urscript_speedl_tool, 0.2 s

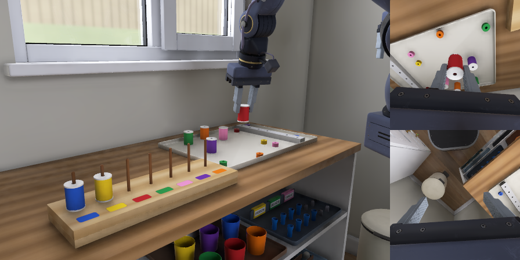R 602 -3 954, 0 100 0, -100 0 -8, 110. L 133 140 861, -8 97 25, -94 0 -33, 30. Base. Camera 289, 0 23 97, 100 0 0

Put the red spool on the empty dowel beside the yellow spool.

speedl(in_tool([0.000, 0.000, 0.000, 0.00, 0.00, 0.00]), a=5) # right
rq_move(0) # right
speedl(in_tool([0.086, 0.199, -0.052, -0.17, 0.00, -0.69]), a=5) # left
rq_move(195) # left
set_base([0.000, 0.000, 0.00])
